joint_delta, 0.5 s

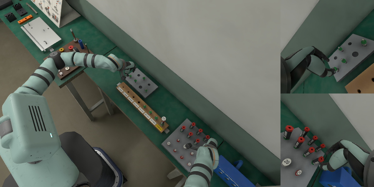R joints -56 144 37 82 120 -23 29, 600 -403 903, 0 0 -100, 100 0 0, 19, tips 13 17 104, 13 61 105, 5 37 63. L joints 74 51 -56 94 73 -87 83, 628 164 886, 0 0 -100, -100 1 0, 17, tips 13 -18 105, 13 -60 106, 6 -37 62. Torso joints 188. Base. Camera 245 -326 1836, 31 33 -89, 72 -69 0

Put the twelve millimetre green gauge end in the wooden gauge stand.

R501500499500499500501500t500500500i500500500m500500500 L481503501486479530476501t500500500i500500500m500500499 B500500500
